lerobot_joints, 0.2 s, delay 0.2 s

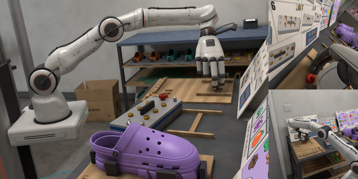R joints -6 54 41 -74 116 67, 780 -56 835, 0 0 -100, -17 -99 0, 40, tips 21 36 177, 34 97 178, 9 97 178, -14 57 94, -30 55 85. Torso joints 333. Base. Camera 481 -1199 1224, -3 95 -31, 99 0 -11
{"j1.pos": -6.3, "j2.pos": 54.3, "j3.pos": 41.1, "j4.pos": -74.4, "j5.pos": 116.4, "j6.pos": 67.4, "grip.pos": 29, "thumb_x.pos": 21.1, "thumb_y.pos": 35.5, "thumb_z.pos": 176.6, "index_x.pos": 33.8, "index_y.pos": 96.9, "index_z.pos": 177.8, "middle_x.pos": 8.9, "middle_y.pos": 97.0, "middle_z.pos": 178.3, "ring_x.pos": -14.0, "ring_y.pos": 57.1, "ring_z.pos": 94.0, "little_x.pos": -30.1, "little_y.pos": 55.4, "little_z.pos": 84.9, "t1.pos": 333.2, "forward.pos": 0.0, "left.pos": 0.0, "turn_left.pos": 0.0}

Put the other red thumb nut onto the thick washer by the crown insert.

{"j1.pos": -6.3, "j2.pos": 54.3, "j3.pos": 41.9, "j4.pos": -73.9, "j5.pos": 115.4, "j6.pos": 68.4, "grip.pos": 24, "thumb_x.pos": 21.1, "thumb_y.pos": 42.0, "thumb_z.pos": 176.6, "index_x.pos": 33.8, "index_y.pos": 91.9, "index_z.pos": 177.8, "middle_x.pos": 8.9, "middle_y.pos": 90.5, "middle_z.pos": 178.3, "ring_x.pos": -14.1, "ring_y.pos": 57.2, "ring_z.pos": 94.2, "little_x.pos": -29.7, "little_y.pos": 55.5, "little_z.pos": 84.9, "t1.pos": 333.3, "forward.pos": 0.2, "left.pos": -0.1, "turn_left.pos": 0.0}
